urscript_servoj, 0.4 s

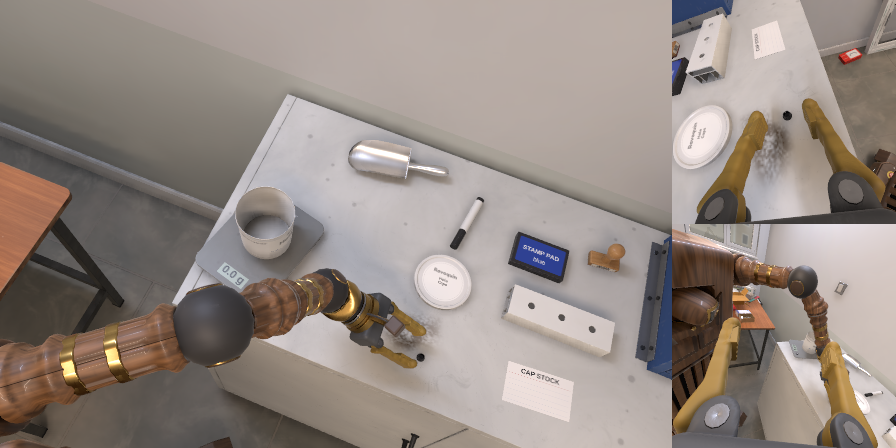R joints 144 20 9 102 -124 88 -135, 407 -94 372, -32 95 -7, 95 32 2, 100. L joints 107 -10 -16 75 118 -48 45, 666 135 58, 60 -56 -57, -68 -73 0, 46. Torso joints 481. Camera 363 -16 1064, 24 38 -89, 91 -40 8
servoj([2.5158, 0.3511, 0.1515, 1.7796, -2.1681, 1.5443, -2.3642]) # right
rq_move(0) # right
servoj([1.8590, -0.1687, -0.2802, 1.3151, 2.0661, -0.8434, 0.7793]) # left
rq_move(138) # left
set_torso([0.481])

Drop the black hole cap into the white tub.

servoj([2.5173, 0.3514, 0.1512, 1.7814, -2.1681, 1.5435, -2.3648]) # right
servoj([1.7447, -0.1626, -0.2713, 1.1347, 2.0362, -0.7789, 0.8429]) # left
rq_move(153) # left
